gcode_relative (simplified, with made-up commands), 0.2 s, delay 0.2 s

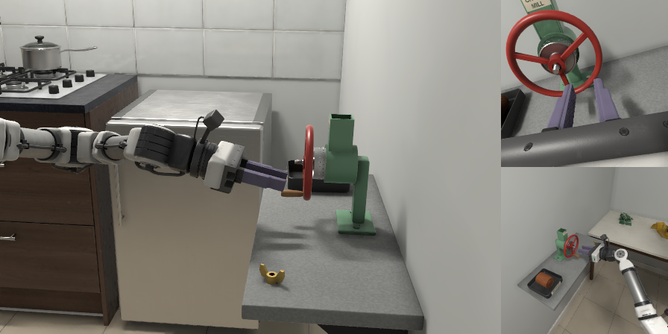R 787 82 91, 97 -4 -22, -4 -100 -3, 26. Base. Camera 811 -800 421, -8 94 -33, 100 9 1

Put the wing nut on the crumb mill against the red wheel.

G91 G1 X0.8 Y-18.9 Z0.8 A0.9 B8.1 C-1.0 S36.3
